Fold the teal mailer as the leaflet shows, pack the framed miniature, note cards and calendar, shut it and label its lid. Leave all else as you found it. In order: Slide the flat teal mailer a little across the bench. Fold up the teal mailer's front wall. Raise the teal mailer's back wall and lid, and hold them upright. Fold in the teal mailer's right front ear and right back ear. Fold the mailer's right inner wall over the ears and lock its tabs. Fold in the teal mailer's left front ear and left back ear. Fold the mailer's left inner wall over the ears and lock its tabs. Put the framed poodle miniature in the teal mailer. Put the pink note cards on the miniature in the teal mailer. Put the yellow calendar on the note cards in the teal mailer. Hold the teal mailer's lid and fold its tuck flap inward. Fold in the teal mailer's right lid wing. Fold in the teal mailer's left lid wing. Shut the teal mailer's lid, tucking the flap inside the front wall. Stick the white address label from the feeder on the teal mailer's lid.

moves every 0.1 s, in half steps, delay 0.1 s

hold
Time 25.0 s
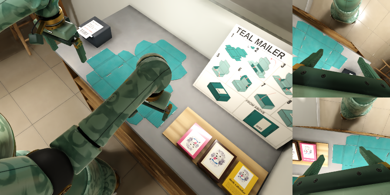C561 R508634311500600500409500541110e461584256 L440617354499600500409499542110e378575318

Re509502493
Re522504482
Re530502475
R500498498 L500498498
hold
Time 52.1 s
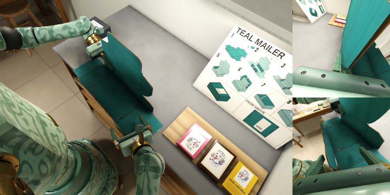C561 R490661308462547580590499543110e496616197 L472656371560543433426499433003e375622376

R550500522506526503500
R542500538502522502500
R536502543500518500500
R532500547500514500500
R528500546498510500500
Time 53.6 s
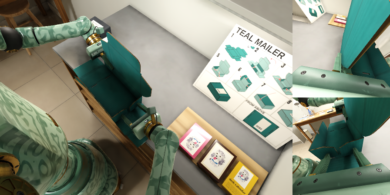C561 R490662325440542568575500566085e503623218 L472656371560543432425500434003e375622376

R463514539
R473512533
R486508519
R495502509
hold
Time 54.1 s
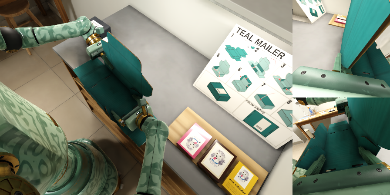C561 R483665332439542567574500568106e500627226 L472656371560543433426500433003e375622376

hold
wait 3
R504500498498500500490
R518498480498500500490
R535498461500500500490e505490469
R544496452500500500467e507486465
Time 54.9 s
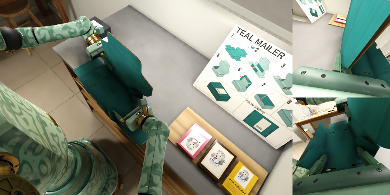C561 R485664330439543567574500567096e501626225 L472656371560543433426500433003e375622376

R544494456500500500500
R528496475
hold
hold
hold
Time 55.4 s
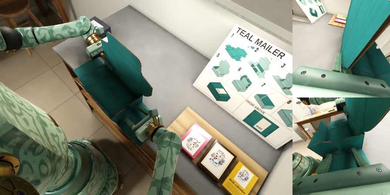C561 R493664322439543567574500567063e503623219 L472656371560543433426500433003e375622376

hold
hold
hold
R476494476500500500460
R449490450500500500460
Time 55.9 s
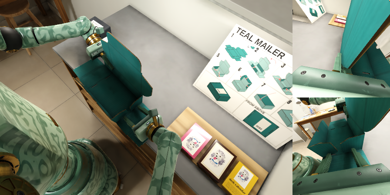C561 R493664322439543567574500567063e503623219 L472656371560543433426500433003e375622376

R440490439500500500460
R441490441500500502477
R441490443
R443492449e475480446
R456494478
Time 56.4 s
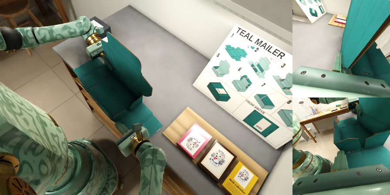C561 R478661307439542567574500567000e498617201 L472656371560543433426500433003e375622376

R469498511
R474498528
R481498530
R499494528
R518492524
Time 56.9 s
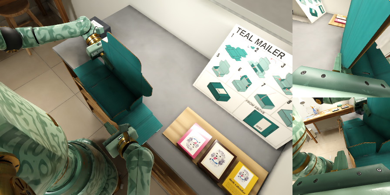C561 R469660308439542567574500567000e495619201 L472656371560543433426500433003e375622376

R526490524
R526490518
R519496486
R516502452502498496500
R527506441509492485500
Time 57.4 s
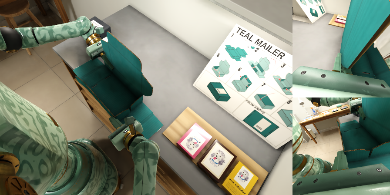C561 R474658311439542567574501567000e498619204 L472656371560543433426500433003e374622376

R540508448516484473500e499474466
R543510462525474460500e498484480 L500512498
R542510472530468449500e499490488 L500512498500502502500
R540510478531468445500e499492490
R540510478531468443500e497494488 L502512496
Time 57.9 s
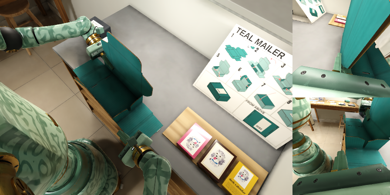C561 R484660298441549564556468576000e498613196 L472656371560543432425499433003e375622376

R542510478531466443500e493496489 L502512496502502500500
R542510478531466445500
R542510478531468445500
R542508480531468445500 L502512496502502502500
R542508480531468445500
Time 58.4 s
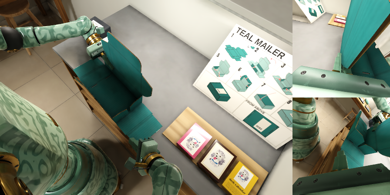C561 R495663292450558564505428569000e496611192 L472656371559543432425499434003e375622377

R542508480531468445500 L504512496
R542508480531468443500e471512491 L504512496502502500500
R541508482527470447500e469516495
R525506490517480468500
R510502497
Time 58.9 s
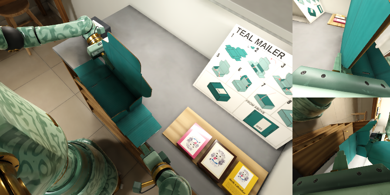C561 R506665287462562568448424540000e489613190 L473656370558543431424500435003e376622377

R502500500500500498500
hold
R500500502500500500500
R500500502
R500506502
